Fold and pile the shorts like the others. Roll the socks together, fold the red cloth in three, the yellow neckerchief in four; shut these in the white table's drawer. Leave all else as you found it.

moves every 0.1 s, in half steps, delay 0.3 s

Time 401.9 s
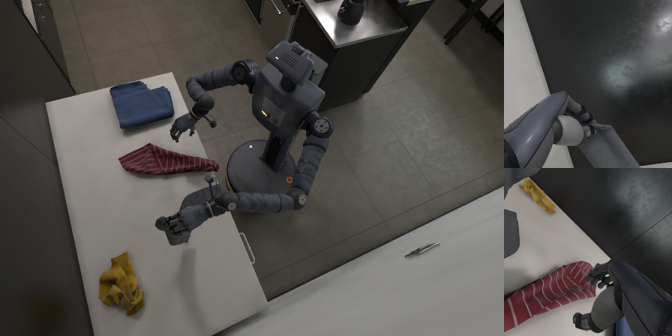C564 R456820439484598494417483446061t515509624i521585626m504585625r487586622l472588609e463821519 L459762318422558478545578544000t517459625i522447626m508451625r487453621l473451609e581785351

hold
hold
hold
hold
hold
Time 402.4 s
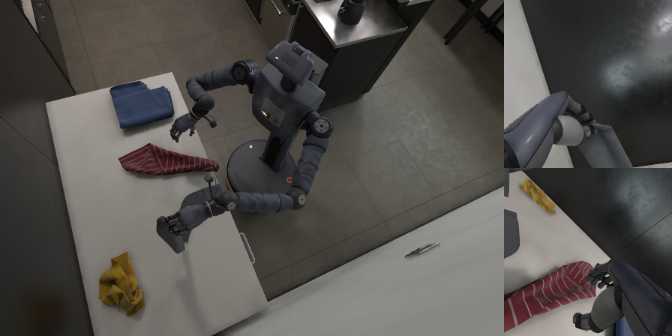C564 R456820439484598494417483446061t515509624i521585626m504585625r487586622l472588609e463821519 L459761318422558478545578544000t517459625i522447626m508451625r487453621l473451609e581785351

hold
hold
hold
hold
hold
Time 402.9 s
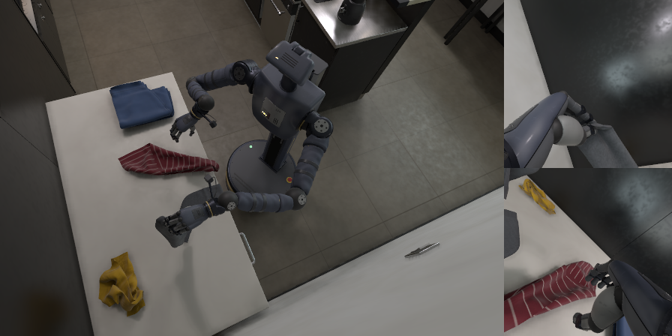C564 R456820439484598494417483446061t515509624i521585626m504585625r487586622l472588609e463821519 L459761318422558478545578544000t517459625i522447626m508451625r487453621l473451609e581785351

hold
hold
hold
hold
hold
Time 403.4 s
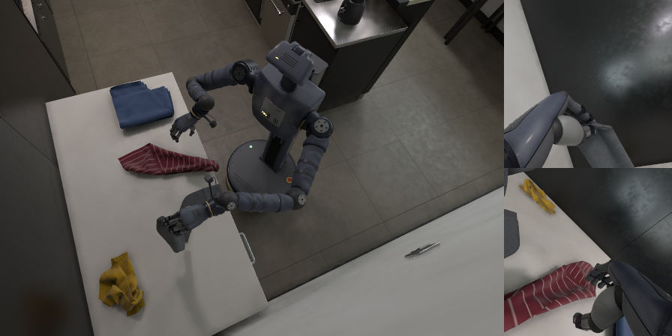C564 R456820439484598494417483446061t515509624i521585626m504585625r487586622l472588609e463821519 L459762318422558478545578544000t517459625i522447626m508451625r487453621l473451609e581785351

hold
hold
hold
hold
hold
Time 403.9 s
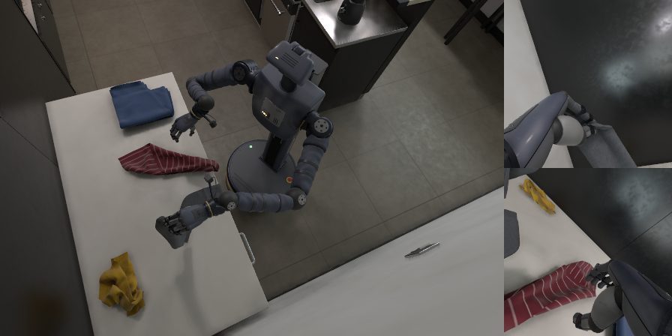C564 R456820439484598494417483446061t515509624i521585626m504585625r487586622l472588609e463821519 L459761318422558478545578544000t517459625i522447626m508451625r487453621l473451609e581785351

hold
hold
hold
hold
hold
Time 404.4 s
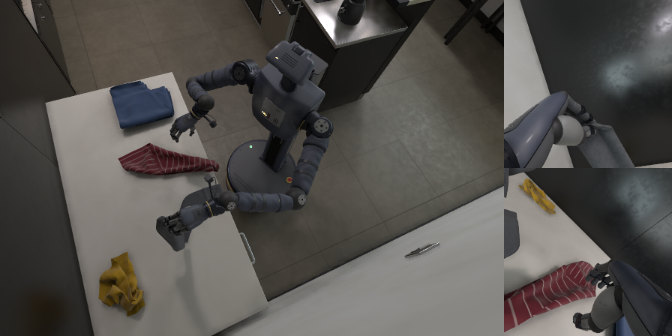C564 R456820439484598494417483446061t515509624i521585626m504585625r487586622l472588609e463821519 L459761318422558478545578544000t517459625i522447626m508451625r487453621l473451609e581785351

hold
hold
hold
hold
hold
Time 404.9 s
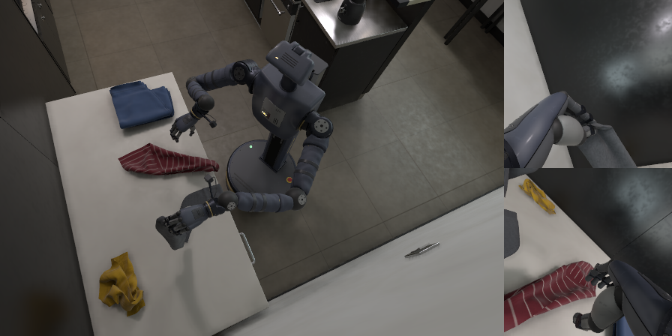C564 R456820439484598494417483446061t515509624i521585626m504585625r487586622l472588609e463821519 L459761318422558478545578544000t517459625i522447626m508451625r487453621l473451609e581785351

hold
hold
hold
hold
hold
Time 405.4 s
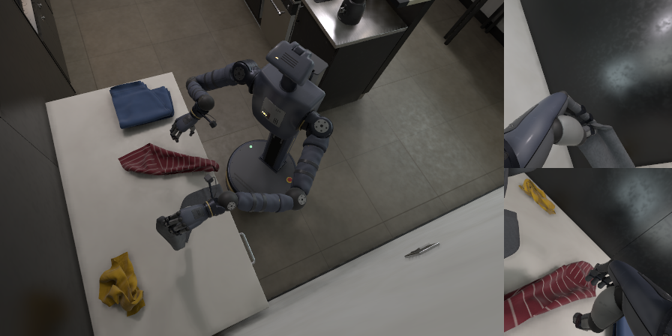C564 R456820439484598494417483446061t515509624i521585626m504585625r487586622l472588609e463821519 L459761318422558478545578544000t517459625i522447626m508451625r487453621l473451609e581785351

hold
hold
hold
hold
hold
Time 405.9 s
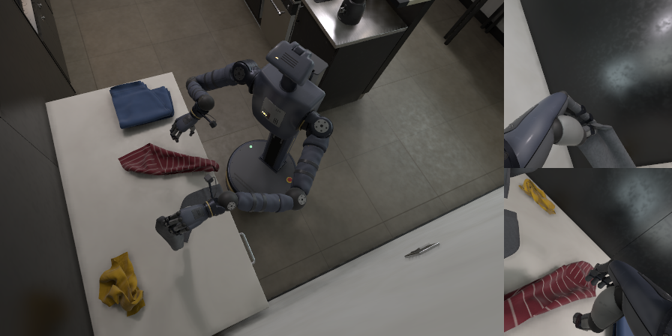C564 R456820439484598494417483446061t515509624i521585626m504585625r487586622l472588609e463821519 L459761318422558478545578544000t517459625i522447626m508451625r487453621l473451609e581785351

hold
hold
hold
hold
B503500500
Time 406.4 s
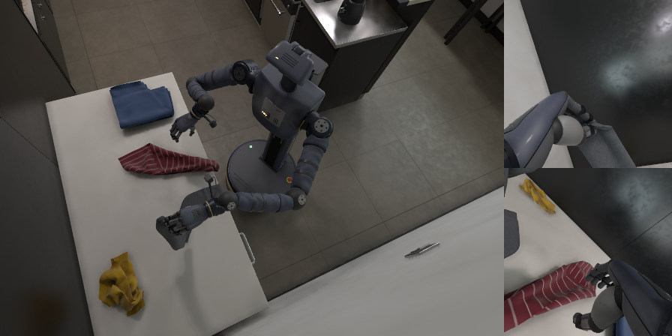C564 R456820439484598494417483446061t515509624i521585626m504585625r487586622l472588609e463821519 L459761318422558478545578544000t517459625i522447626m508451625r487453621l473451609e581785351

B513500500
B529500500
B543500501
B551500502
B552500502
B546500501
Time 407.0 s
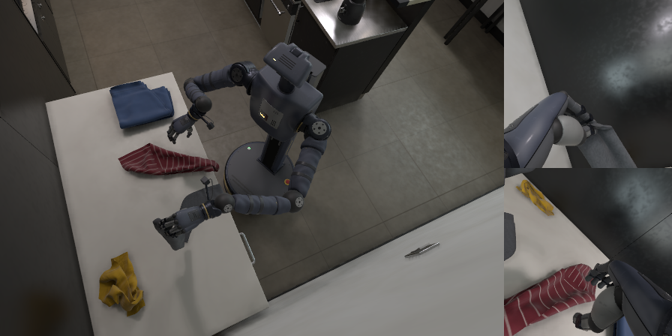C564 R451819434483598493417482446061t515509624i521585626m504585625r487586622l472588609e460821515 L454760313421557477545578543000t517459625i522447626m508451625r487453621l473451609e576785347

B533500501
B516500501
hold
hold
hold
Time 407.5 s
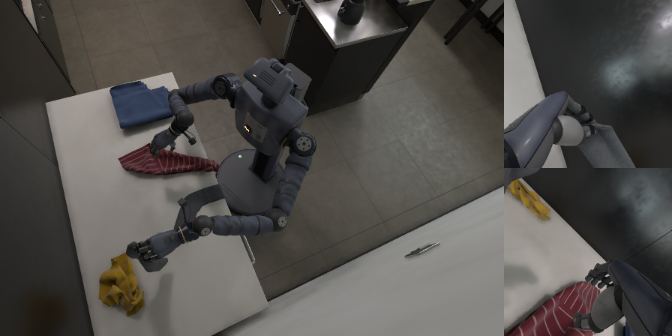C564 R435821415484599494417484446061t515509624i521585626m504585625r487586622l472588609e443821497 L437762294422558478545577544000t517459625i522447626m508451625r487453621l473451609e560785329

hold
hold
hold
hold
hold
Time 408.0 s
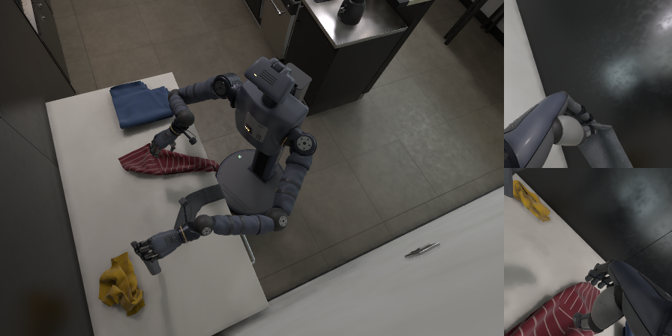C564 R435820416484598494418483446061t515509624i521585626m504585625r487586622l472588609e442821496 L438762295422558477545578544000t517459625i522447626m508451625r487453621l473451609e560785328

hold
hold
hold
hold
hold
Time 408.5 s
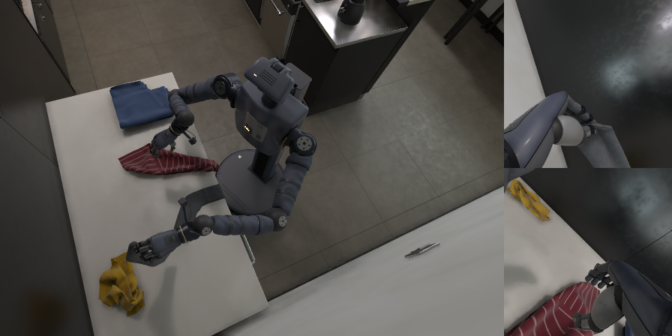C564 R435820416484598494418483446061t515509624i521585626m504585625r487586622l472588609e442821496 L438762295422558478545578544000t517459625i522447626m508451625r487453621l473451609e560785328

L505500493500502500500
L509500486
L516500479500504500500
L518500475500506500500
L524500467500508500500
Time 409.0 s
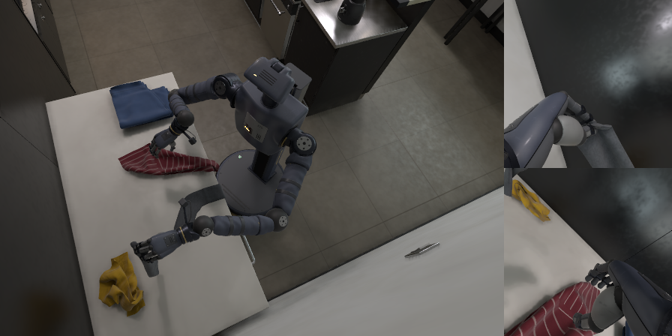C564 R435820416484598494418483446061t515509624i521585626m504585625r487586622l472588609e442821496 L439762294422558478545578544000t517459625i522447626m508451625r487453621l473451609e560784328

L527500462500510500500
L529502457500512500500
L529502457500510500500e532456490
L529502457501508499500e517478495
L524502461501508499500e506502500
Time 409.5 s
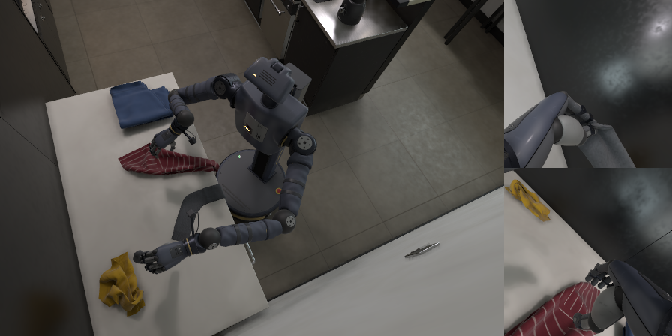C564 R435820416484598494418483446061t515509624i521585626m504585625r487586622l472588609e442821496 L444762286420558484548578540000t517459625i522447626m508451625r487453621l473451609e567779325

L526502460500512500500
L529506452500514500500
L531508448500514500500
L530510450499512501500
L524510461499510501500
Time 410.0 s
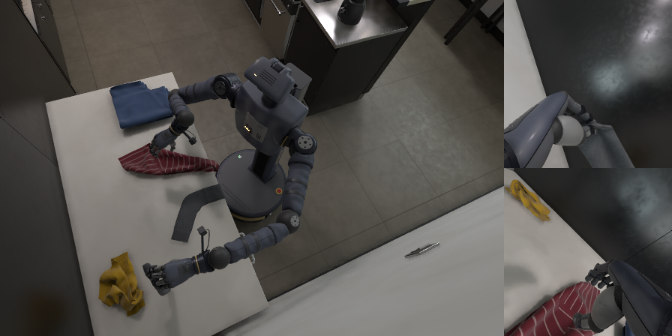C564 R435820416484598494418483446061t515509624i521585626m504585625r487586622l472588609e442821496 L452762275419558491552577536000t517459625i522447626m508451625r487453621l473451609e570776324

L515514475500506500500
L502516490500504500500
L490522504
L477530516
L466536523
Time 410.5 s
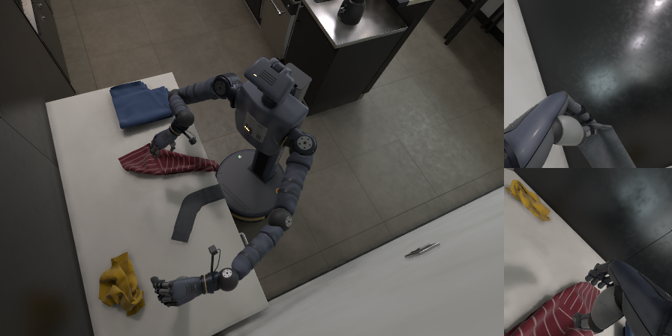C564 R435820416484598494418483446061t515509624i521585626m504585625r487586622l472588609e442821496 L458766265418558498554578531000t517459625i522447626m508451625r487453621l473451609e562778327

L465536527
L465536530
L470534533
L477534532e507522502
L482532533
